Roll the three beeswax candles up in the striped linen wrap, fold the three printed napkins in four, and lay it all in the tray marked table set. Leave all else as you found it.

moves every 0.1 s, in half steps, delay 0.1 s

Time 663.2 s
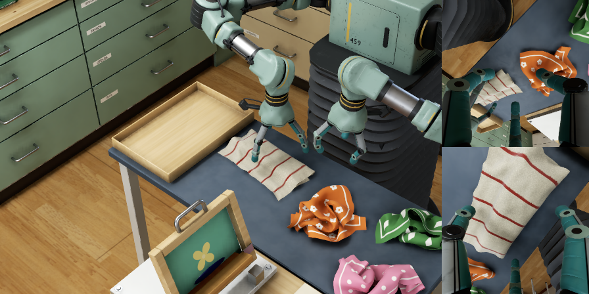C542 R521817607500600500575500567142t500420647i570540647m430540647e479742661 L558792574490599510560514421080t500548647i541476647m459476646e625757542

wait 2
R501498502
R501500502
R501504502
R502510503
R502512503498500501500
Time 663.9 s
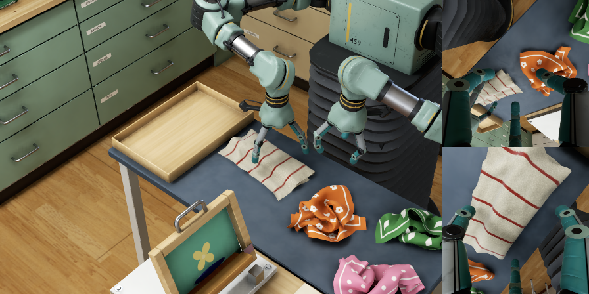C542 R521818607500600500574500567142t500420647i570540647m430540647e479742661 L558792574490599509560514421080t500548647i541476647m459476646e625757542

R502514503
R502514503
R502514503
R502514503
R501512502
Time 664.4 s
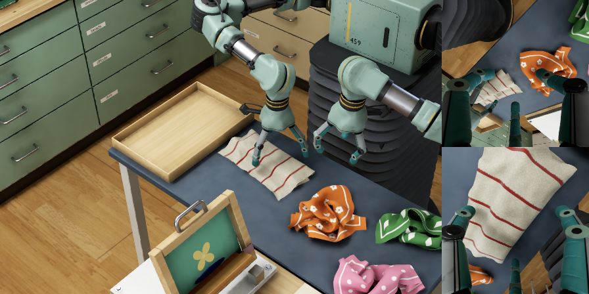C542 R521821607500600500574500567142t500420647i570540647m430540647e479745661 L558792574490599509560514421080t500548647i541476647m459476646e625757542

R499512503
R499512503
R502514503
R502514503
R502512503
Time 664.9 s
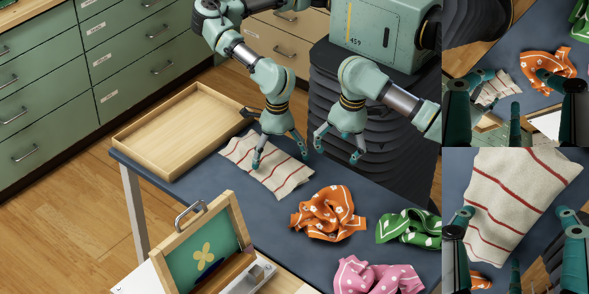C542 R521824607500600500574500567142t500420647i570540647m430540647e479747661 L558792574490599509560514421080t500548647i541476647m459476646e625757542

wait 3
Rt500502500i499499500m501500500
Rt500503501i497498501m503498501
Rt500501500i499500500m500500499
R500498500t500502501i497499501m503499501
Rt500499499i500500499m499501499
Rt500501500i499499500m501499500
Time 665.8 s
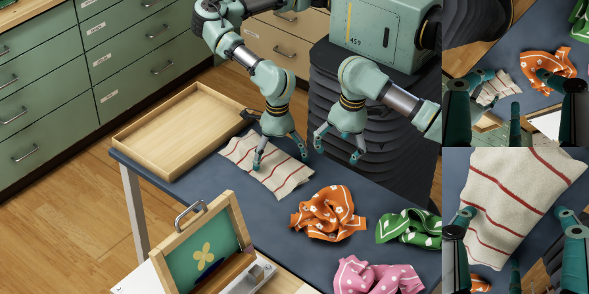C542 R521825607500600500574500567141t500422647i568539647m432539647e479748660 L558792574490599509560514421080t500548647i541476647m459476646e625757542

R499498503t500504501i494497502m506496502
Rt500503500i498499500m502498500
Rt500503500i495497501m504498501
Rt500498499i503502499m497502499
Rt500501500i500499500m501500500
